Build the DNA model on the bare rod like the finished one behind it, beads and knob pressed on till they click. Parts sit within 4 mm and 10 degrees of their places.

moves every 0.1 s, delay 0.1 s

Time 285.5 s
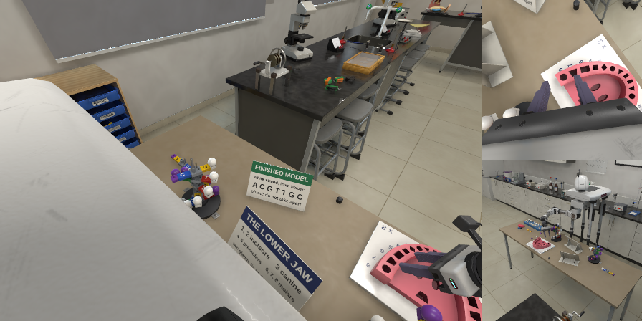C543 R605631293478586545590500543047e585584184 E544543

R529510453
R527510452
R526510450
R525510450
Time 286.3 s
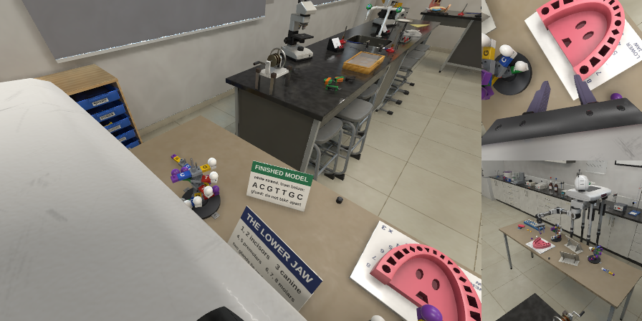C543 R626639252478586545590500543047e570589169 E544543

R520512449
R520513449
R518513451
R515514459
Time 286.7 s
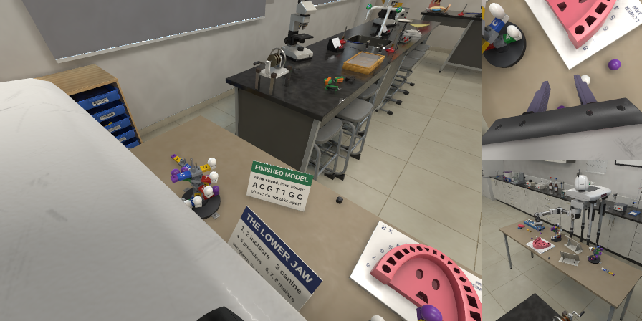C543 R634644231478586545590501543047e567591167 E544543

R511513468
R507512480
R503509489
R501506496
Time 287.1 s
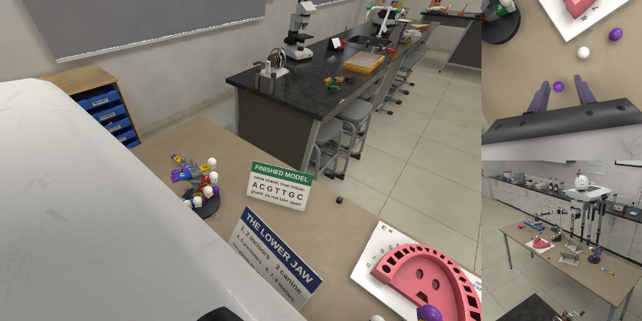C543 R639649217478586545590501543047e566593167 E544543

hold
hold
hold
hold
R497501500
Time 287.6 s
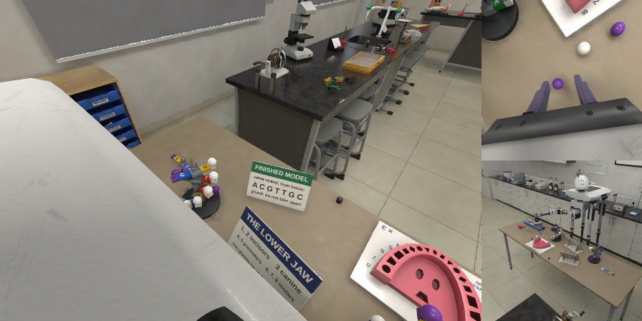C543 R639651216478587545590501543047e566593167 E544543

R494503499
R492510498501501499500
R491517498
R494522499
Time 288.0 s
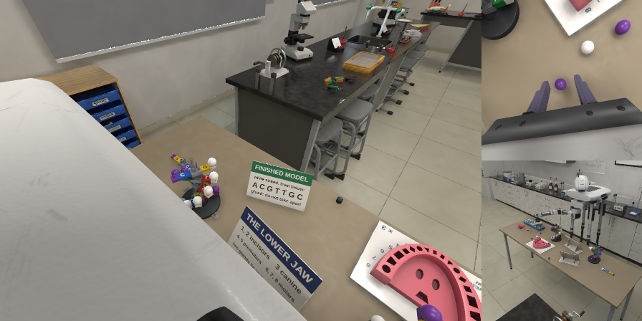C543 R636653215479587545590500543047e564594166 E544543

R497522500
R499517500
R500511500
hold
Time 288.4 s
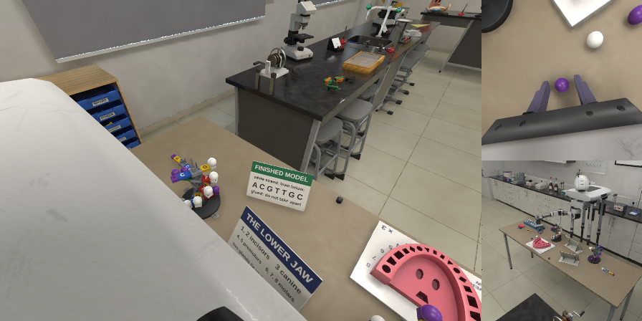C543 R635661215479586546590500543047e562599165 E544543

hold
R500500500
R500500500500500500460
R500500500500500500460
R500500500500500500460
hold
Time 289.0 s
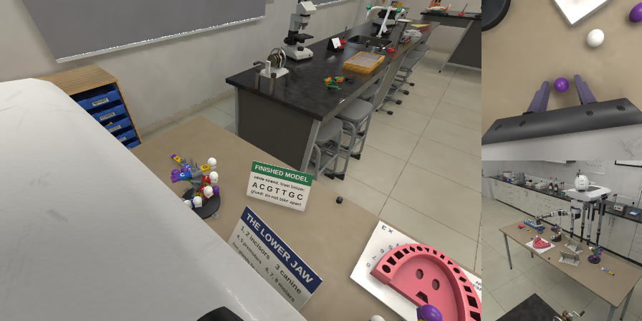C543 R635662215479586546590500543041e562599166 E544543

R500500500500500500467
hold
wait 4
R500495500500500500508
R500490500
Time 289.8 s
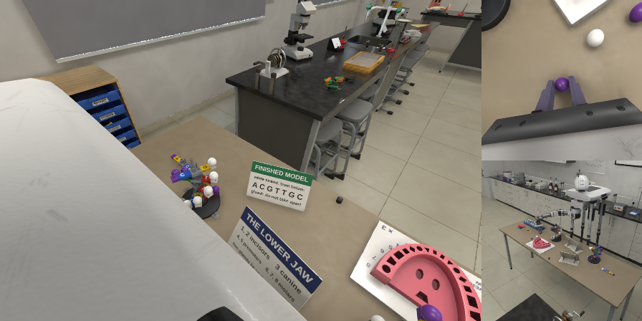C543 R635662215479586546590500543027e562599166 E544543

R499483504
R498479511
R496476524500500500508
R494477536
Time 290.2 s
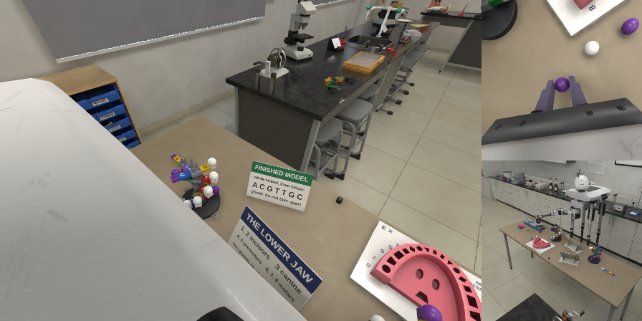C543 R635655218479587545591500543028e562597165 E544543

R492479546
R490482551
R488484553
R486485553
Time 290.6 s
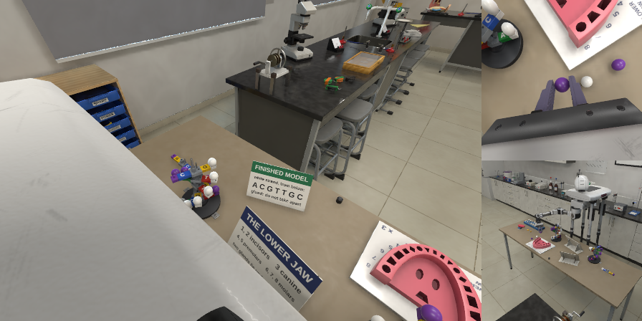C543 R631647237479587545590499543028e566593167 E544543

R485486553500500500500
R483487553
R481488552
R479489552500500500500
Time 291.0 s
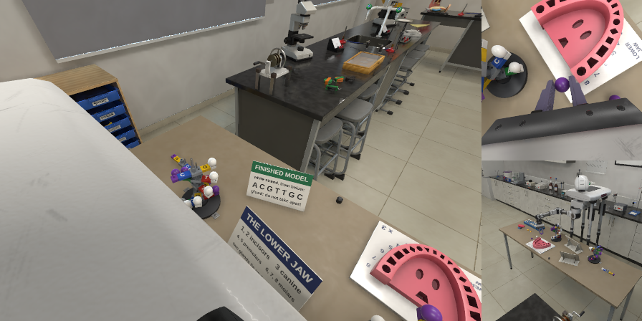C543 R625641260479587545590500543028e572591171 E544543

R477489551499500500500
R475489550
R472490548
R470490546500500500500
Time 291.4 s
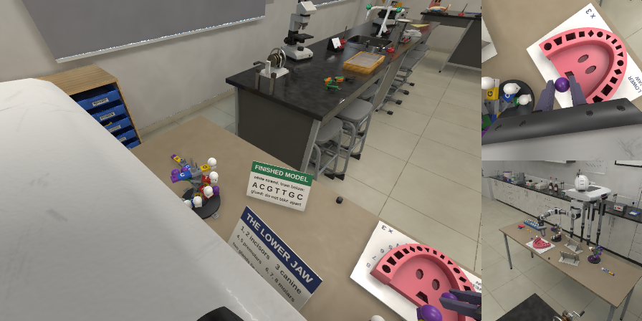C543 R616637281479587544590500543028e580588179 E544543

R466489543499500500500
R463489541
R460490539499500499500
R458490536
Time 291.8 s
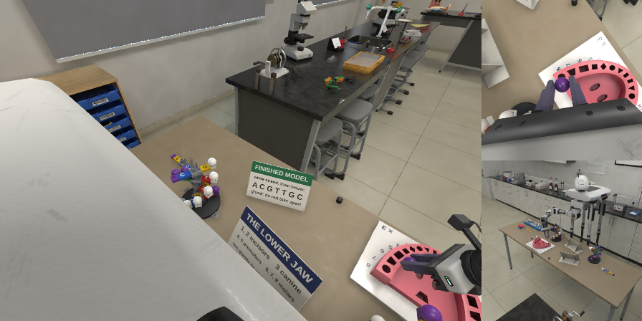C543 R602632299480588543591500543028e587584187 E544543

R456490533499500499500
R454490531
R452491529499500500500
R451491527
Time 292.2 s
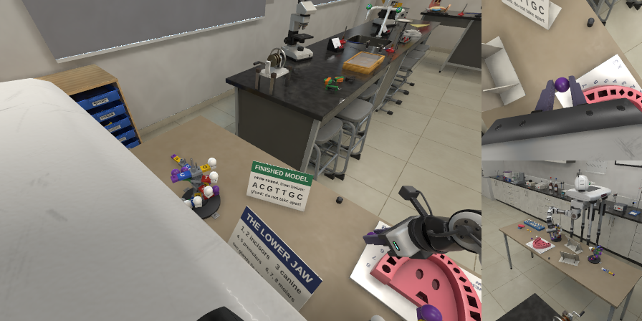C543 R584628313481589542591499542028e593578198 E544543

R450492524499500500500
R449492522
R448491521
R447491520500500500500
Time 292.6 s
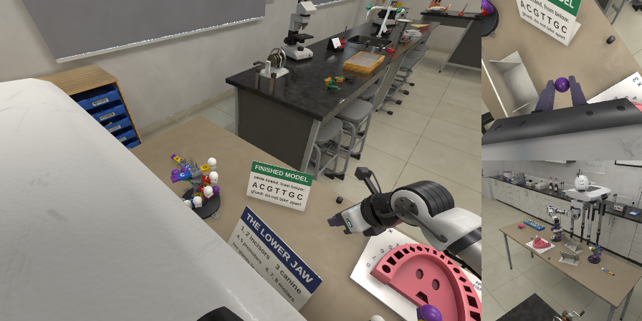C543 R563625323481589541591500542028e598572212 E544543

R447491519
R447492517
R447492516e501488552
R446492516e498489556
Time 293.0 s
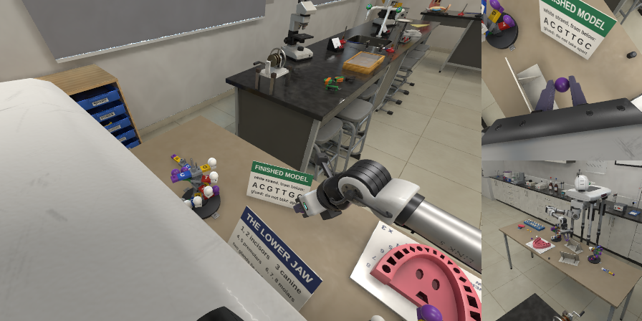C543 R541621331481589541591500542028e601565230 E544543

R445491516
R446492515
R446492515
R446492514
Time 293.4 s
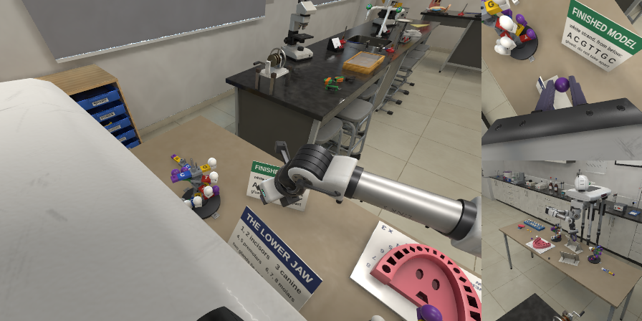C543 R519618338481589541591500543028e599559254 E544543

R445491514501500501500
R445491514
R446492514501500501500
R445492514502499501500
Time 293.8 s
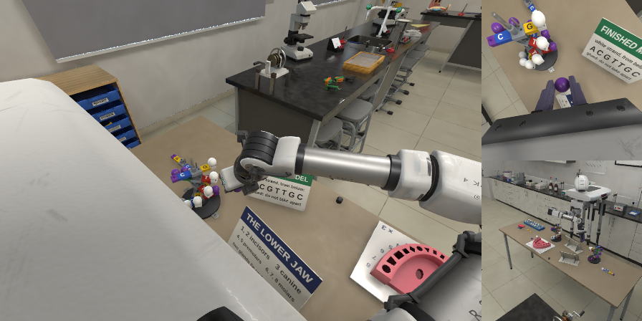C543 R496614344481589542591500542028e589553278 E544543

R445493513
R445493513502500501500
R446494513
R448494512501500501500
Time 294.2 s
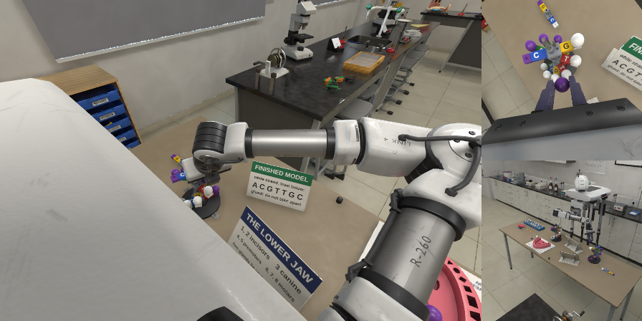C543 R473611350480588544590500543028e573549298 E544543

R455496510501500501500
R464498508502500501500
R476500505
R486502503
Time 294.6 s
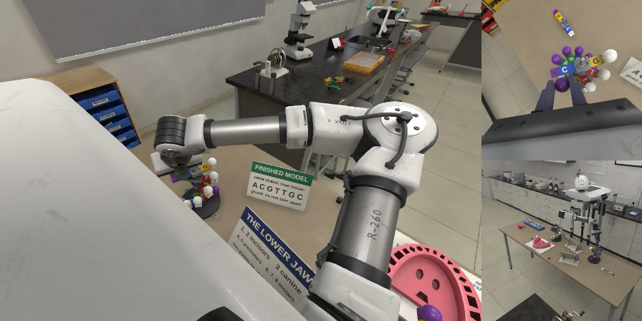C543 R456610355479587545590500543028e557548311 E544543

R494502502
hold
R500500500
hold
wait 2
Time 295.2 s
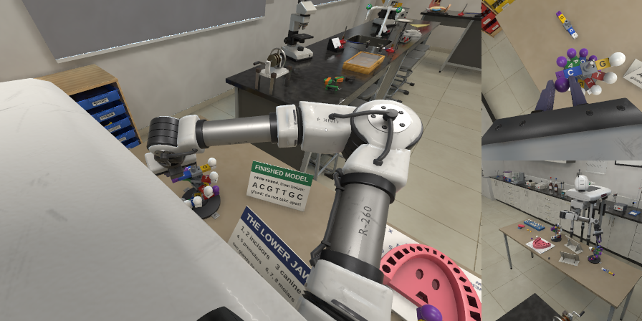C543 R453611355478586546590500543028e553548313 E544543

hold
R497501503500500500490
R494502506
R492507510
R491511511
R493513508
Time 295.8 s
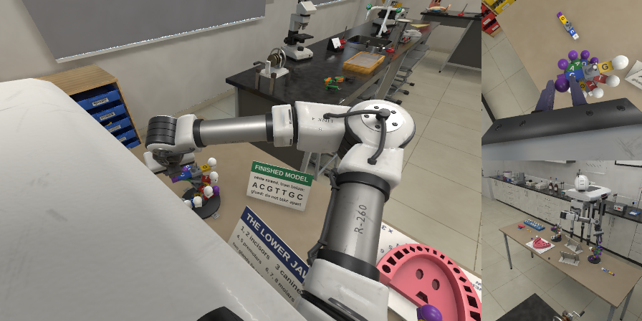C543 R452612358479586546590500543028e551549314 E544543

R497512504
R499511501
R500511500
R500510499501500497500
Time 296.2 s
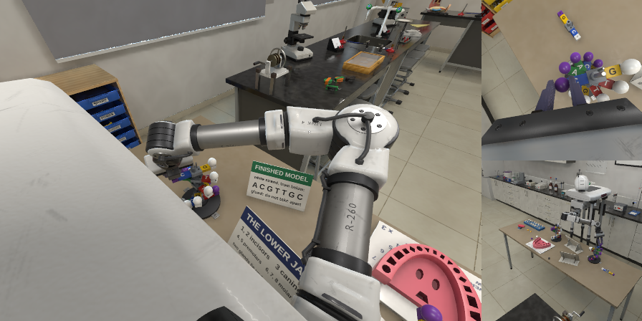C543 R450617360478586546590500543027e549552316 E544543

R500508499503500495500
R499509500503500495500
R500513499501500497500
R500517499
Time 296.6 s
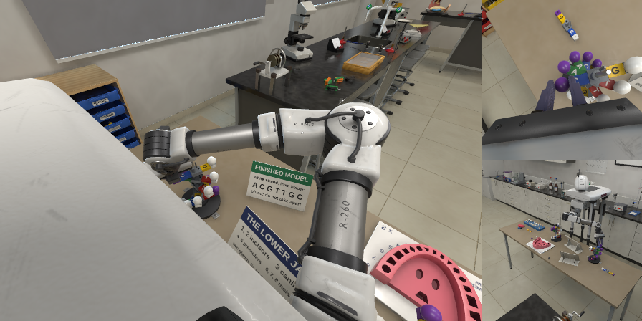C543 R450620360483585549590493543027e546552318 E544543

R500520499
hold
R500519499
hold
